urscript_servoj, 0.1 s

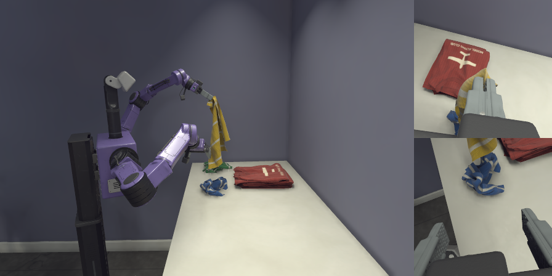R joints 131 93 76 136 -44 -71 10, 410 -199 1108, 43 63 -65, 82 -57 0, 90. L joints 150 26 70 80 -51 -74 58, 582 65 1357, 78 -25 -57, -30 -95 0, 2. Torso joints 701. Base. Camera 6 -1385 1456, 35 91 -21, 93 -36 -3
servoj([2.2928, 1.6190, 1.3205, 2.3707, -0.7642, -1.2448, 0.1810]) # right
rq_move(10) # right
servoj([2.6136, 0.4592, 1.2225, 1.3910, -0.8832, -1.2988, 1.0112]) # left
rq_move(249) # left
set_torso([0.701])
set_base([0.000, 0.000, 0.0000])

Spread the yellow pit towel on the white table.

servoj([2.2934, 1.6191, 1.3214, 2.3726, -0.7646, -1.2455, 0.1836]) # right
servoj([2.6140, 0.4615, 1.2227, 1.3936, -0.8847, -1.2966, 1.0103]) # left
rq_move(254) # left
set_base([0.000, 0.000, -0.1164])
